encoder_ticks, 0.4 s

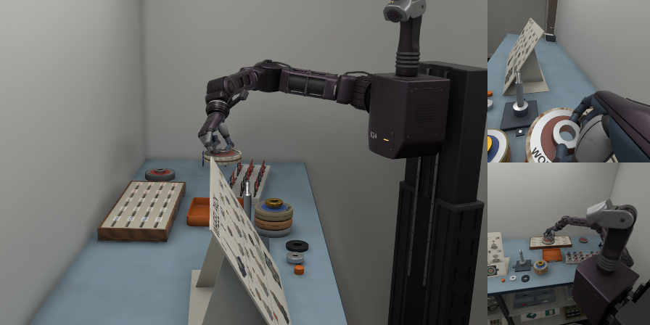R joints 99 39 -100 82 116 -45 15, 579 -55 1092, -23 41 -88, 88 48 0, 19, tips 15 17 91, 15 60 92, 5 38 53, -9 36 47, -18 35 43. Torso joints 705. Base. Camera 1125 1409 1492, -37 -89 -26, -93 38 2
3179,2495,912,2983,3366,1533,2222,19,15,17,91,15,60,92,5,38,53,-9,36,47,-18,35,43,705,0,0,2048

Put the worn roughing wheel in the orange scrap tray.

3088,2524,926,2933,3411,1541,2062,4,16,31,86,16,45,85,5,38,53,-9,36,47,-18,35,43,705,0,0,2048
